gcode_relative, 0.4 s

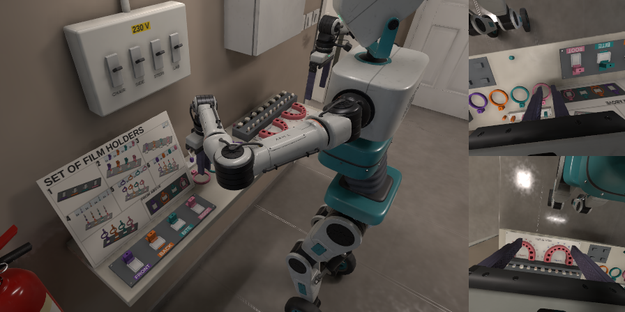R 290 -200 222, 0 0 -100, 0 100 0, 128. L 439 343 89, 7 1 -100, 1 100 1, 22. Base. Camera -111 930 795, 45 -63 -63, -81 -59 2

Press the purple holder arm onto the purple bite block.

T2 G91 G1 X65.5 Y-50.4 Z-28.5 A-0.2 B-3.3 C0.2 S22.4
